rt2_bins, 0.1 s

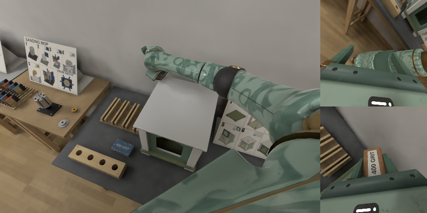R 636 -348 1103, 48 -34 -81, 21 -85 49, 52. L 110 352 887, 54 -58 -62, -41 -82 41, 110. Base. Head -30 51. Camera 82 -37 1618, 55 -31 -78, -50 -87 0

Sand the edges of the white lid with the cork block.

0 117 141 128 128 128 128 159 128 128 128 128 128 128 0 128 128 128 128 128
